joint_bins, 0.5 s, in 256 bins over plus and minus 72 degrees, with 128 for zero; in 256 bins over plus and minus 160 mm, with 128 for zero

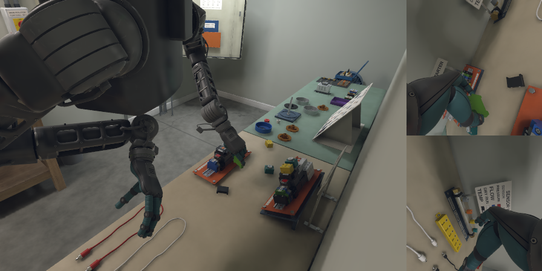R joints -60 12 -50 132 -85 -105 52, 34 -193 213, -34 -61 -72, 89 -45 -4, 96, tips 15 -12 123, 21 106 124, 4 106 125, -13 107 122. L joints -32 68 -38 131 -30 -38 39, 253 249 115, 32 27 -91, -66 75 -1, 29, tips 15 -16 124, 15 -77 125, 7 -44 63, -10 -42 57. Torso joints 598. Base. Camera 284 -536 687, -19 84 -51, 97 24 2

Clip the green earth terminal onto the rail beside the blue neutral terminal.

128 128 128 128 128 128 128 255 128 128 128 128 128 128 128 128 128 128 128 128 101 112 125 128 89 104 156 39 128 128 128 128 128 128 128 128 128 128 127 127 128 128 128 128
